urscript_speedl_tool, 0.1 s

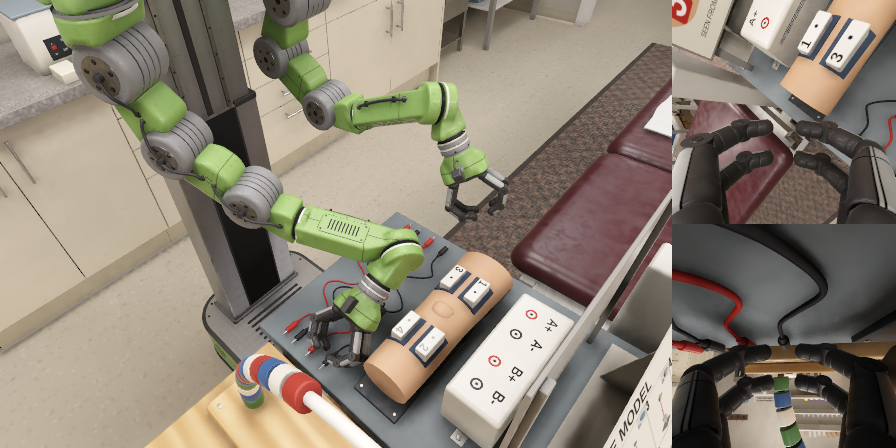R -80 800 444, -62 59 -52, 64 0 -77, 22, tips 18 -19 130, 18 19 130, -18 19 130, -18 -19 130. L 261 666 679, 41 82 -41, -86 50 15, 21, tips 18 19 131, 18 -19 131, -18 -18 131, -18 18 131. Base. Camera 1566, -5 70 71, 100 7 0

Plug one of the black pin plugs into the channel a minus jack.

speedl(in_tool([0.020, -0.001, 0.023, 0.01, -0.09, -0.01]), a=5) # right
rq_move(211) # right
set_thumb([0.000, 0.000, 0.000]) # right
set_index([0.000, 0.000, 0.000]) # right
set_middle([0.000, 0.000, 0.000]) # right
set_ring([0.000, 0.000, 0.000]) # right
speedl(in_tool([-0.003, -0.002, 0.003, 0.00, 0.00, 0.00]), a=5) # left
rq_move(211) # left
set_thumb([0.000, 0.000, 0.000]) # left
set_index([0.000, 0.000, 0.000]) # left
set_middle([0.000, 0.000, 0.000]) # left
set_ring([0.000, 0.000, 0.000]) # left
set_base([0.000, 0.000, 0.00])
